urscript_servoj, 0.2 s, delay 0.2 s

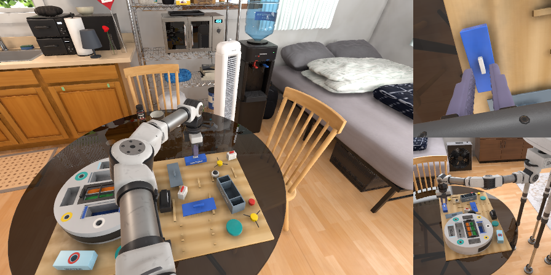R joints -7 93 104 54 79 81 50, 871 -226 70, 0 0 -100, -99 11 0, 20. Torso joints 591. Base. Camera 250 -32 655, 73 -30 -61, -37 -93 0
servoj([-0.1183, 1.6286, 1.8068, 0.9506, 1.3813, 1.4166, 0.8753])
rq_move(208)
set_torso([0.591])
set_base([0.000, 0.000, 0.0000])

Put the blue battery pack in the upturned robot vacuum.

servoj([-0.1121, 1.5953, 1.8213, 0.9379, 1.3975, 1.3868, 0.8790])
